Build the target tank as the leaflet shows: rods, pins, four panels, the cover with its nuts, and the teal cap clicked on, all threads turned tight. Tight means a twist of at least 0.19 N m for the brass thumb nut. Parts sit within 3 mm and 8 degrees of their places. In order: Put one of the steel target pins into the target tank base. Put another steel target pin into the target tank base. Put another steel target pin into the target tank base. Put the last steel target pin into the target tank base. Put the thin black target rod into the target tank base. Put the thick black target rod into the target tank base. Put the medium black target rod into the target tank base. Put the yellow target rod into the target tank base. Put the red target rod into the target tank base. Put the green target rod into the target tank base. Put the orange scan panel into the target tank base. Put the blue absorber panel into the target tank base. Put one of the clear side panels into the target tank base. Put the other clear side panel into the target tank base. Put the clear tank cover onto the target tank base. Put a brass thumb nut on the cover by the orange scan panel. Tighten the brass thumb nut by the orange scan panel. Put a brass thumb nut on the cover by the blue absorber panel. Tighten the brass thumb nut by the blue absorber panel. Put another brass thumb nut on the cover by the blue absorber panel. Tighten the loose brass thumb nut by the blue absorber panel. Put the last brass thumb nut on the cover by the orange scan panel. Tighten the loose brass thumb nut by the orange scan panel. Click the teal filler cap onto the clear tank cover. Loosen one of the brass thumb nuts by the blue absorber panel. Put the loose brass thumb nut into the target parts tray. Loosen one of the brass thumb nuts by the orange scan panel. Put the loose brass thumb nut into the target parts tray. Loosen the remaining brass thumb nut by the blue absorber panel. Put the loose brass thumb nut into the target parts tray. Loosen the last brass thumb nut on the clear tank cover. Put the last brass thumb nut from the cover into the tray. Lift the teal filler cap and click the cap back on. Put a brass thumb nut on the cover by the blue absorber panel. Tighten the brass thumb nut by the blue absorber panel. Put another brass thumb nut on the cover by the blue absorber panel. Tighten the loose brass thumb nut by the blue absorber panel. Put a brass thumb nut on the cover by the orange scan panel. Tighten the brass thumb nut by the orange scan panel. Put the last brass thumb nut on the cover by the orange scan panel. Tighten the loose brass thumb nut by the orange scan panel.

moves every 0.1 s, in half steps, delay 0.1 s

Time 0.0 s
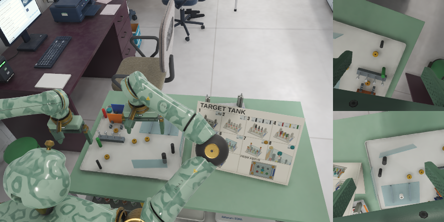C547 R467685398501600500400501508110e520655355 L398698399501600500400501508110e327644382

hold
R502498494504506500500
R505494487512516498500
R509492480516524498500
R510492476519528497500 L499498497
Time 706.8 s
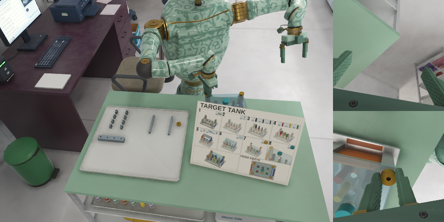C547 R533740497499600500467500595022e462681486 L643710520510592463596500528110e664675607

R500502500500608500500
R500502500500610500500e504472502
R500502500502608501500
R500502500502608501500
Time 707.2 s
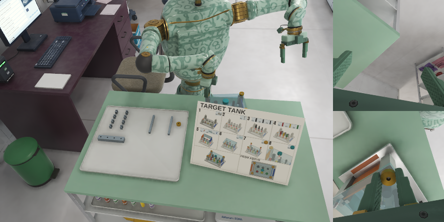C547 R533740497499600499546501589022e463673486 L643710520511592462596500528110e664675607

R500502500500608500500
R500502500500608500500
R500502500500608500500
R500502500500608500500e510468507
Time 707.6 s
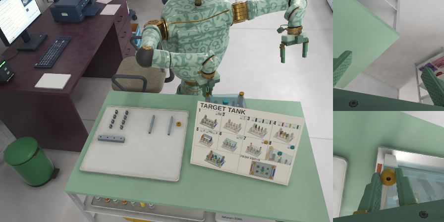C547 R533740497499600500596501527022e465666487 L643709520511592462596500528110e664675607

R500502500500596500500
R500500500500580500500
R500500500500546500500
hold
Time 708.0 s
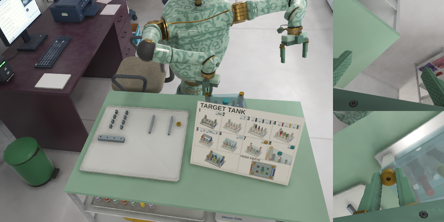C547 R533740497499600500591501458022e467659489 L644710520510592463596500528110e664675607

hold
hold
R500500500500500500514
hold
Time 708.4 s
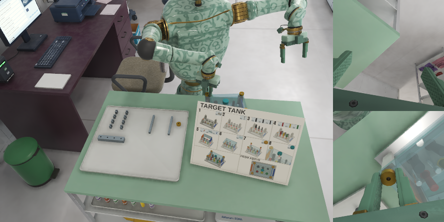C547 R533740497499600500587501451022e467658489 L644710520510592462596500528110e664675607

hold
hold
R499500502500474500500
R500498500500430500500
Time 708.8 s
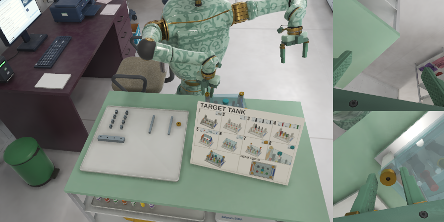C547 R533740497499600500588501453036e467658489 L644710520510592462596500528110e664675607

R498498499500400500500
R499500502500392500500
R499500502500388500500e491544492
R500500500500388500500
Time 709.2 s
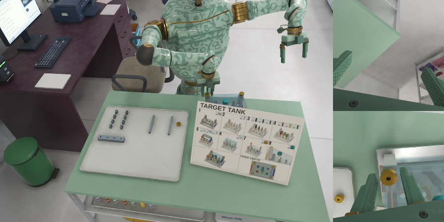C547 R533740497499600500597501524036e465664487 L643710520510592463596500528110e664675607

R500500500500390500500
R499500502500390500500
R499500502500390500500
R499500502498388499500
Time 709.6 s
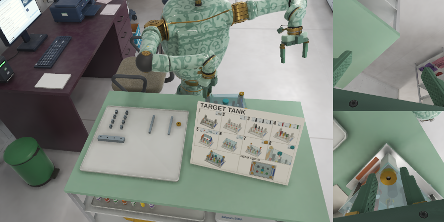C547 R533740497499600500548501588036e463672486 L644710520510592463596500528110e664675607

R500500500498388499500
R500500500500390500500e498540499
R500500500500390500500
R499500502500390500500
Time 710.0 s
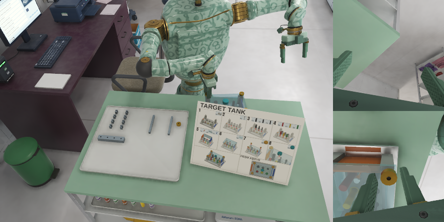C547 R533740497499600500467499594036e463680486 L644710520510592462596500528110e664675607

R499500502498388499500
R500500500498388499500e501538503
R498500499497390501500
R500500500499392502500
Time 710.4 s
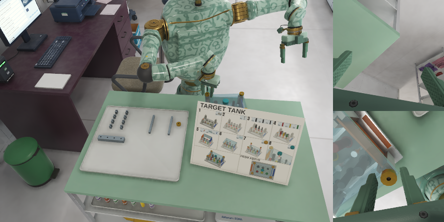C547 R533740497499600500408499539036e462688486 L644710520510592463596500528110e664675607

R499498502500390500500e505538504
R499500502500388500500
R500500500500390500500
R500500500500390500500e507538509
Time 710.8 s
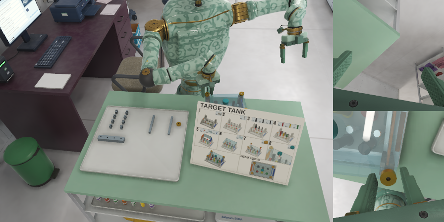C547 R534740497498600500409499458036e463696487 L643710520510592463596500528110e664675607

R499500502500392500500
R499500502500394500500
R500500500500404500500
R500500500500418500500
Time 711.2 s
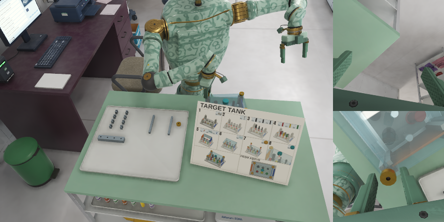C547 R534740497498600500467499405036e465703489 L644710520510592462596500528110e664675607

R499500502500434500500e501512503
R499500502498452499500
R499498502500472500500e498498499
R500498500500488500500
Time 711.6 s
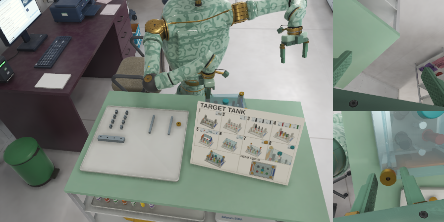C547 R534740497499600500511500401036e466706490 L644710520510592463596500528110e664675607

R500500500
hold
R499500502500500500464
hold
